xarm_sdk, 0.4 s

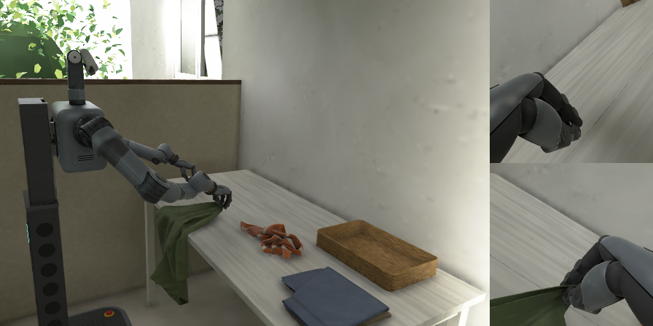R 629 -151 865, 23 23 -95, 96 9 26, 0, tips 15 38 124, 24 51 125, 6 53 125, -13 47 121. L 628 209 867, 20 -19 -96, -88 40 -26, 0, tips 16 -41 122, 24 -51 124, 6 -51 125, -13 -52 121. Base. Camera -187 -1690 1548, 50 82 -27, 86 -51 4
right.set_servo_cartesian([629.4, -151.3, 864.6, 164.8, -11.4, 98.6])
right.set_gripper_position(0)
right.move_thumb(14.7, 38.5, 123.9)
right.move_index(23.8, 50.7, 125.0)
right.move_middle(5.6, 52.6, 125.3)
right.move_ring(-12.6, 47.1, 121.3)
left.set_servo_cartesian([628.3, 208.7, 866.8, -165.0, -5.1, -116.0])
left.set_gripper_position(0)
left.move_thumb(15.7, -40.8, 122.5)
left.move_index(23.9, -51.4, 124.5)
left.move_middle(5.6, -51.1, 124.6)
left.move_ring(-13.0, -51.5, 121.4)
base.move(0.0, 0.0, 0.0)

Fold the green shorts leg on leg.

right.set_servo_cartesian([645.9, -148.9, 862.6, 164.7, -11.4, 98.6])
right.set_gripper_position(3)
right.move_thumb(22.9, 77.9, 102.7)
right.move_index(21.8, 25.3, 112.2)
right.move_middle(5.6, 39.7, 118.2)
right.move_ring(-12.1, 47.1, 121.3)
left.set_servo_cartesian([607.0, 201.1, 874.1, -166.9, -4.7, -113.9])
left.set_gripper_position(547)
left.move_thumb(15.7, -4.7, 123.6)
left.move_index(27.1, -85.1, 125.8)
left.move_middle(5.6, -88.1, 124.7)
left.move_ring(-16.1, -87.9, 121.6)
base.move(0.1, 0.0, 0.0)
